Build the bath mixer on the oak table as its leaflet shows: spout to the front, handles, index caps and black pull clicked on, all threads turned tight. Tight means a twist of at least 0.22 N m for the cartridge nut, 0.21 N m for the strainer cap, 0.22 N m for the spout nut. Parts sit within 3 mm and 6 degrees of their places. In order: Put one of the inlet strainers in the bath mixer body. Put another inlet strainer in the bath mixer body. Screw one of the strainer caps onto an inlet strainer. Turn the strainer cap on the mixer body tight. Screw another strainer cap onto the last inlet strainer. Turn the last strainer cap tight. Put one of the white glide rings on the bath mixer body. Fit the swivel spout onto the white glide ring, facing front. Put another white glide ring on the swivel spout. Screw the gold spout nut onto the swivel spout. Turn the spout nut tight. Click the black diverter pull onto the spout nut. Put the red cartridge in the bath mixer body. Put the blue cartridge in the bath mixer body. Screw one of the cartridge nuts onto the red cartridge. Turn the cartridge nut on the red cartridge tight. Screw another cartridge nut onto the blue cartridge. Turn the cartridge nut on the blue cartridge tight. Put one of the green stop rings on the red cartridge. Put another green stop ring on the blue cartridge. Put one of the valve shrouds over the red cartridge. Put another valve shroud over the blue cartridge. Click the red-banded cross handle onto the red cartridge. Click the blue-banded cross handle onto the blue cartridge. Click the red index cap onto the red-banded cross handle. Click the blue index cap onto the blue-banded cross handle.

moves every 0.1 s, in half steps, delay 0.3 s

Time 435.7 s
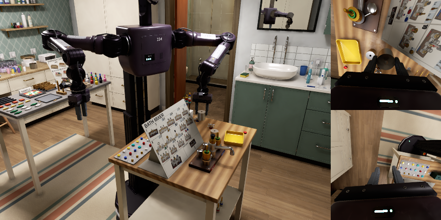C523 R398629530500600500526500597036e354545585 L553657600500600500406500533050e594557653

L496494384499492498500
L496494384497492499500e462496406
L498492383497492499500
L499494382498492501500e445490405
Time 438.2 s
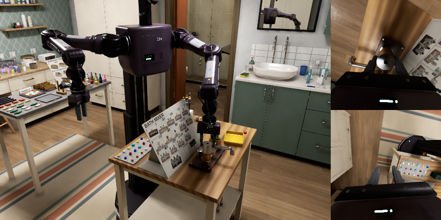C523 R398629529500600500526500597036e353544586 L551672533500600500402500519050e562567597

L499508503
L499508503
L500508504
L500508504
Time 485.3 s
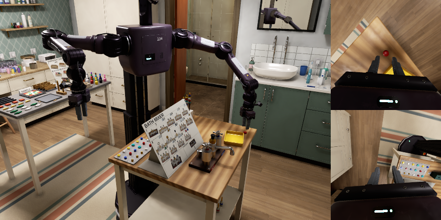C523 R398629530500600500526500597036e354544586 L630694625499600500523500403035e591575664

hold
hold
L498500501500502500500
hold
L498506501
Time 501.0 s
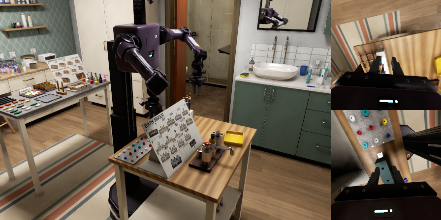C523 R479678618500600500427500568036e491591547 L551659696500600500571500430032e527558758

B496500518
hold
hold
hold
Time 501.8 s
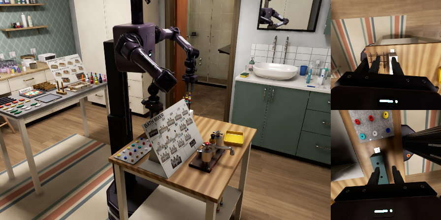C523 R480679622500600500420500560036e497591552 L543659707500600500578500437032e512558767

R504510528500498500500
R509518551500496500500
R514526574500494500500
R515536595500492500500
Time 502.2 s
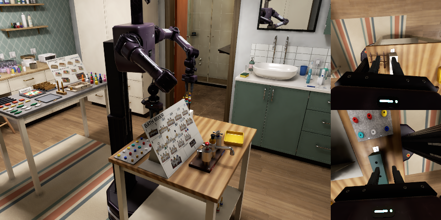C523 R480680626500600500420500560036e499593556 L543659707500600500578500437032e512558767

R514540602502490499500e516528601
R513542589502492499500
R511542566
R506536539500498500500
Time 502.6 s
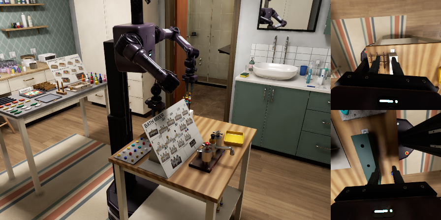C523 R484688646499600500416499555036e503600576 L543659707500600500578500437032e512558767

R501526513
R498514501
R497504499502500499500
hold
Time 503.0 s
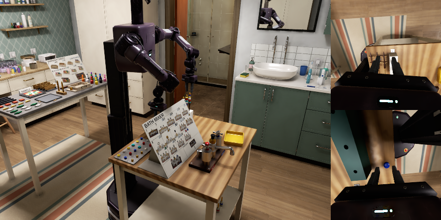C523 R486696656499600499415500553036e502604587 L543659707500600500578500437032e512558767

hold
hold
hold
hold
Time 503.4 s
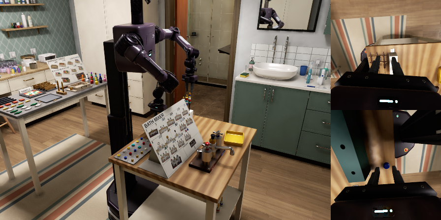C523 R485696656500600500415500553036e502604587 L543659707500600500578500437032e512558767

hold
R496512498
R496526498
R496528498
R496524498
R498514497
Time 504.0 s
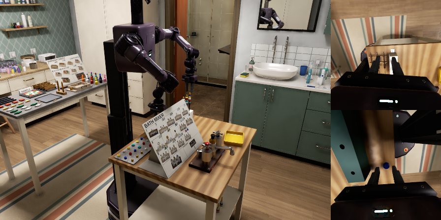C523 R485698656499600500415500553036e501605587 L543659707500600500578500437032e512558767

hold
hold
R497498499499500498480
hold
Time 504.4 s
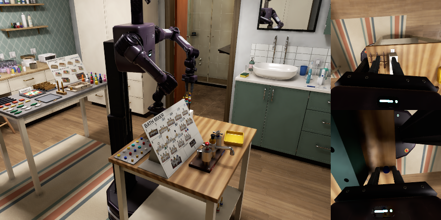C523 R485703656500600500415500553036e500605587 L543659707500600500578500437032e512558767

R497500499
hold
hold
hold
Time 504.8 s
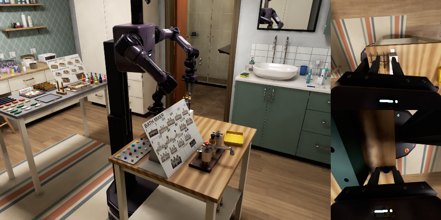C523 R485703656500600499415500553035e500606587 L543659707500600500578500437032e512558767

hold
R497498499502500499495
hold
R499500498
hold
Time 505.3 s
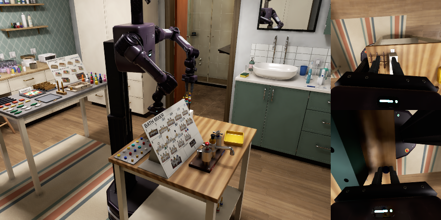C523 R485703656500600500415500553020e500606587 L543659707500600500578500437032e512558767

hold
hold
R497484499
R497468499e512488500
R499446498
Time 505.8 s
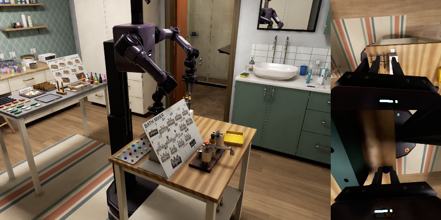C523 R485703656500600500415500553020e500606587 L543659707500600500578500437032e512558767

R503426498e521476499
R515410493e543448504
R531404490498498501500e561416507
R555414482e564394500
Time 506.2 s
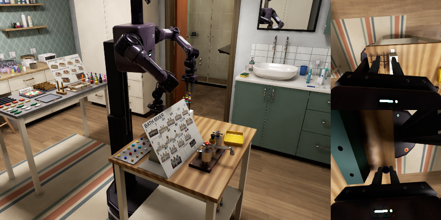C523 R485694656500600501415500553020e503602586 L543659707500600500578500437032e512558767

R577432475e556384491
R591456471e540392482
R601476469e521424473
R607484468e507456465
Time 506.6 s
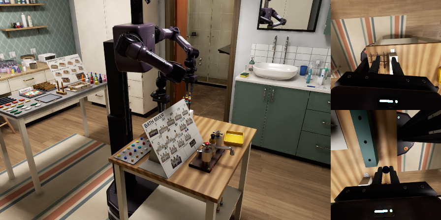C523 R495674653500600500415500552020e516580585 L543659707500600500578500437032e512558767

R606488466e502470473
R604490463
R601488458
R595488445
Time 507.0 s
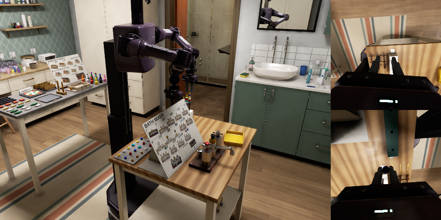C523 R518669646500600500415500552020e519568579 L543659707500600500578500437032e512558767

R587488431500498500500
R574488418
R562488407
R548488399501500497500
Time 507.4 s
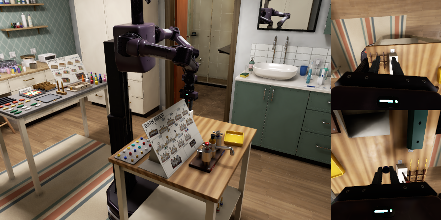C523 R541667636500600500415500552020e518563573 L543659707500600500578500437032e512558767

R537490394
R536490392
R535488393
R535488393
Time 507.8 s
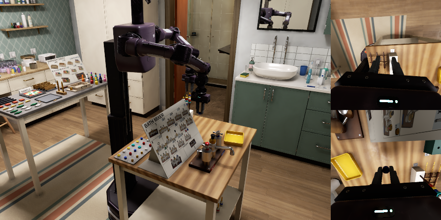C523 R553665618500600500414500551020e515560564 L543659707500600500578500437032e512558767

R535490393
R536492395498498501500e493488488
R533496399e498490497
R528502414
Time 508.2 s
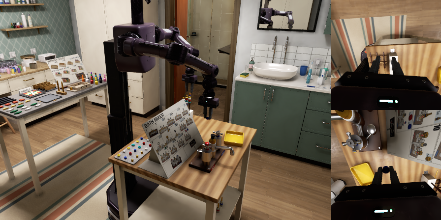C523 R563662591500600500414500551020e509557551 L543659707500600500578500437032e512558767

R520512433
R511518460
R503518482
R497512495
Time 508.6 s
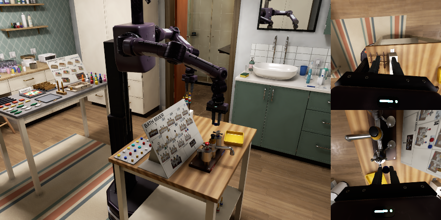C523 R571662570500600500414500551020e508556550 L543659707500600500578500437032e512558767

hold
hold
hold
hold
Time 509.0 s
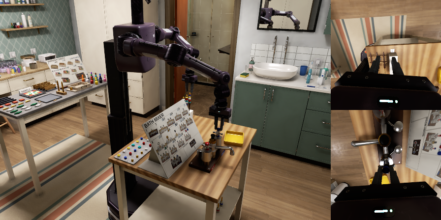C523 R572666567500600500414500551020e509558551 L543659707500600500578500437032e512558767

hold
R496500500
R494504501
R494508501
R497508499
R497508499
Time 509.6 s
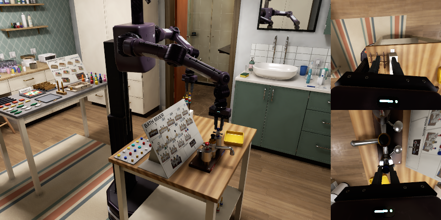C523 R571666567500600500414500551020e509558551 L543659707500600500578500437032e512558767

R496508498
hold
hold
R499500498
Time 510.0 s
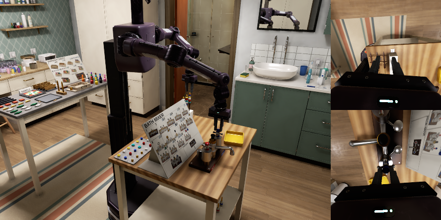C523 R571668567500600499414500551020e509559551 L543659707500600500578500437032e512558767

R497500499
hold
hold
hold
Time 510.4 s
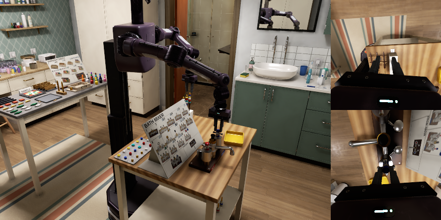C523 R571668567500600500414500551020e509560552 L543659707500600500578500437032e512558767

hold
R497504499502500499490
R497508499
R497510499
R497514499
R497518499
R497520499
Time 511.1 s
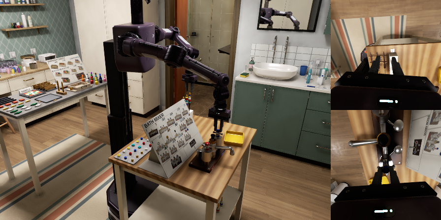C523 R571668567500600500414500551020e509560551 L542659707500600500578500437032e512558767

R497520499
hold
hold
R497512499
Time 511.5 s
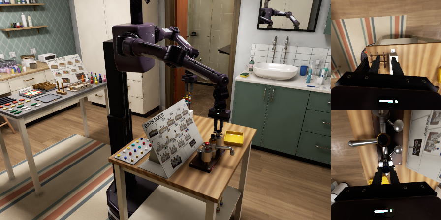C523 R571668567500600500414500551020e509560552 L542659707500600500578500437032e512558767

R497504499
R497500499
R497496499
hold
hold
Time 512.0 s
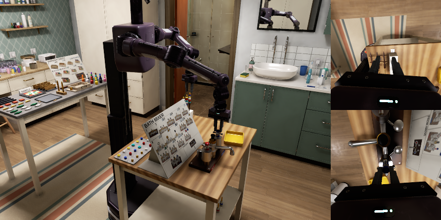C523 R571668567500600500414500551020e509560551 L543659707500600500578500437032e512558767

hold
hold
R498496501501500502513
hold
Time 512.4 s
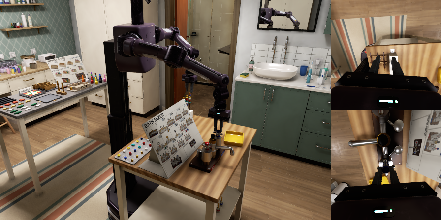C523 R571668567501600500414500551020e508560551 L543659707500600500578500437032e512558767

R497496499500500500500
hold
hold
hold
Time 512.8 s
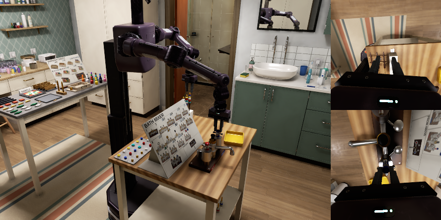C523 R571668567500600500414500551020e509560551 L543659707500600500578500437032e512558767

hold
hold
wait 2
R496490500
R497476502
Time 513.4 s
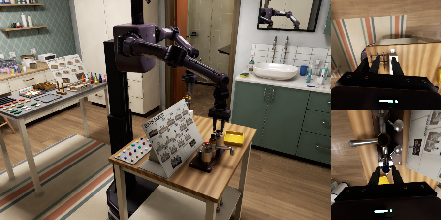C523 R571668567500600500414500551033e509560551 L543659707500600500578500437032e512558767

R497464511
R496456531
R495462560
R494478589
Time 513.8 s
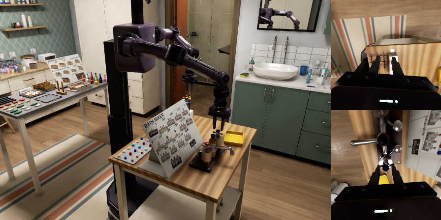C523 R571664568500600500414500551033e508557550 L543659707500600500578500437032e512558767

R493496609e531504549
R488508616e531512556
R479512613e526516552
R462514609e519516545
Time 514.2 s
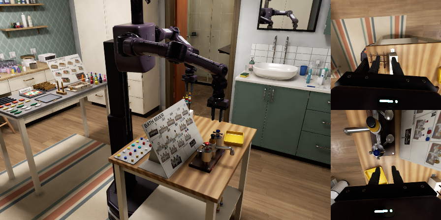C523 R571659586500600500414500551033e512555555 L543659707500600500578500437032e512558767

R445514601
R429514590
R415514579
R407514570
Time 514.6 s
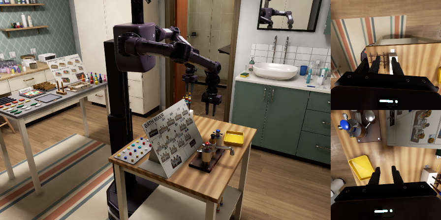C523 R563662611500600500414500551033e516559565 L543659707500600500578500437032e512558767

R403514563e503520517
R399514561e504516518
R396514553e504522521
R391516538e500528514
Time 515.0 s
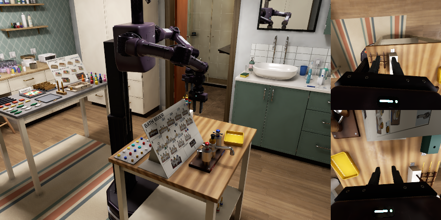C523 R544665628500600500414500551033e516563567 L543659707500600500578500437032e512558767

R393516510e493526497
R398518477e486520474
R409518446e477514448
R421516420e466506427
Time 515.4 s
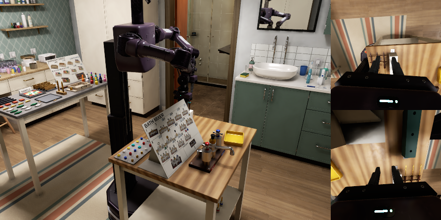C523 R520669636500600500414500551033e516569569 L543659707500600500578500437032e512558767

R430514404e456496414
R436514401500498500500e446490411
R437514400e434488409
R437514400e405500397
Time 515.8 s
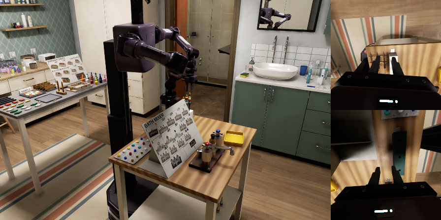C523 R503673620500600500414500551033e509570554 L543659707500600500578500437032e512558767

R438514402e364516389
R437514400e341512404
R443514406e347492426
R450512420500500500500e363482451
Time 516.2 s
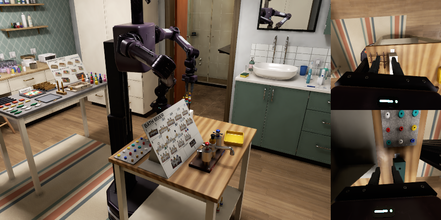C523 R489676598500600500413500550033e486570531 L543659707500600500578500437032e512558767

R463508441e392482471
R477504460e429488488
R489502479
R495502492
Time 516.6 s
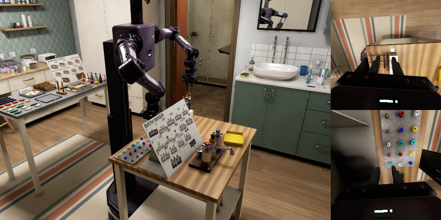C523 R478678581500600500414500550033e456568519 L542658707500600500578500437032e512558767

hold
hold
hold
hold
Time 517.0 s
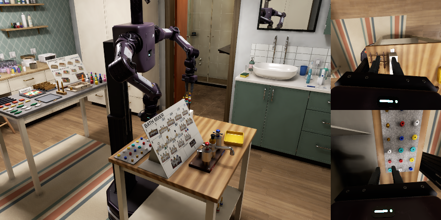C523 R477679578500600500413500550033e451567519 L543659707500600500578500437032e512558767

hold
hold
hold
hold
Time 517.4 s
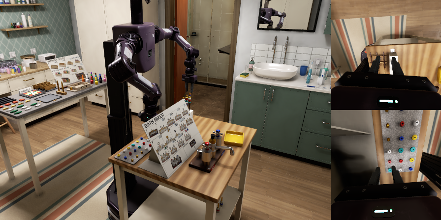C523 R477679578500600500413500550033e451567519 L543659707500600500578500437032e512558767

hold
hold
hold
hold
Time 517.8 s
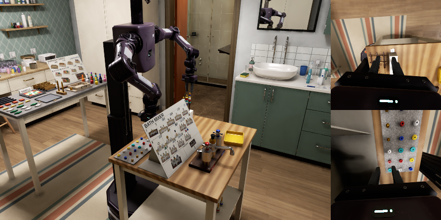C523 R477679578500600500413500550033e451567519 L543659707500600500578500437032e512558767

done
